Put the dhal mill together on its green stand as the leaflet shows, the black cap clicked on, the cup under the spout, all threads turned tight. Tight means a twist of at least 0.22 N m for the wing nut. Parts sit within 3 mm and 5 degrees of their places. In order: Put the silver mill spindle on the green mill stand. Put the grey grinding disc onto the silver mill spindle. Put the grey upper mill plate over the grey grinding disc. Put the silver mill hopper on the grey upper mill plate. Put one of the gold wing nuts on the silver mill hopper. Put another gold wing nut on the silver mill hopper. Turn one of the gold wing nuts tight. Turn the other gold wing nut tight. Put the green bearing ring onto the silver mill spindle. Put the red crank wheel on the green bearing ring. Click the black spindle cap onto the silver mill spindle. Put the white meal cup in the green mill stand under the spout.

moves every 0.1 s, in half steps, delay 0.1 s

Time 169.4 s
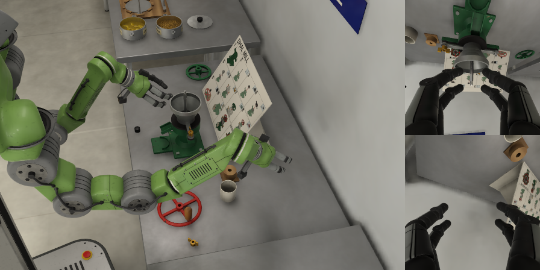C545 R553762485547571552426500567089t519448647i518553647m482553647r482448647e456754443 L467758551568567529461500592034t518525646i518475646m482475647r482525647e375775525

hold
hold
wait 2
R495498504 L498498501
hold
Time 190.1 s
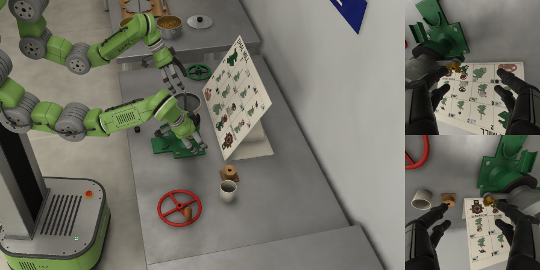C545 R494779522537586535463479590089t519448647i518553647m482553647r482448647e399753510 L478779595549585481502521598089t518553647i518447646m482447647r482553647e383766613

hold
hold
L497498500500500500500
hold
hold
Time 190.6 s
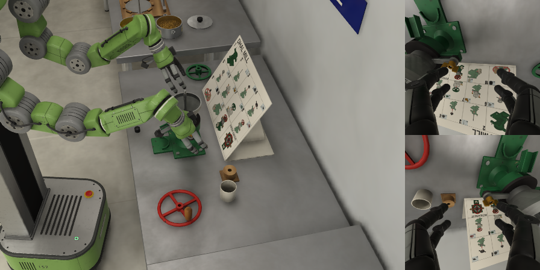C545 R494779522537586535463479590089t519448647i518553647m482553647r482448647e399753510 L478779596548586484496521598089t518553647i518447646m482447647r482553647e383766613

hold
hold
R497498500
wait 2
R499510498 L497512500
R498522497 L497524500
R496528498 L497528500
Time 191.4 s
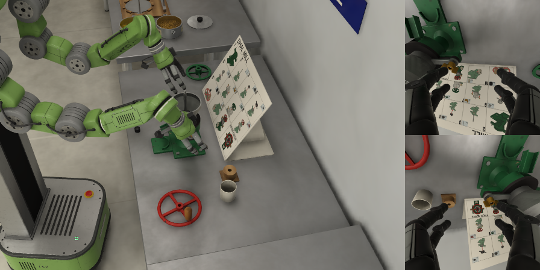C545 R494782522537586535463479590089t519448647i518553647m482553647r482448647e399754510 L478782595548586484496521598089t518553647i518447646m482447647r482553647e382767613

R497524502 L498524504500500500500
R496516511 L499518511
R498506520 L502510522
R503500523 L509504521
